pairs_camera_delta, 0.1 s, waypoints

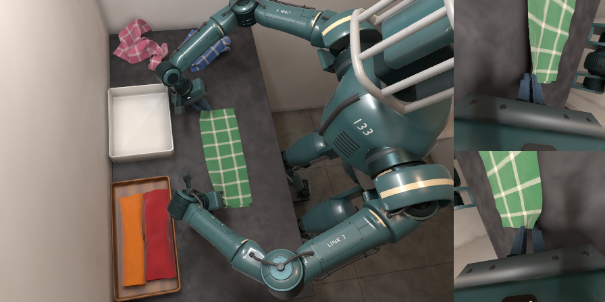R -74 -145 1204, 48 40 78, -87 35 36, 13. L -25 156 1070, 42 10 90, 89 -26 -38, 3. Camera 1063, 6 -42 -91

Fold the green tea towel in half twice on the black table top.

R: position x=+0 y=+0 z=+0 rotation rx=+0.0 ry=+0.3 rz=+0.4 grip=+6 | L: position x=+1 y=-1 z=+0 rotation rx=+0.1 ry=+0.5 rz=-0.2 grip=+2
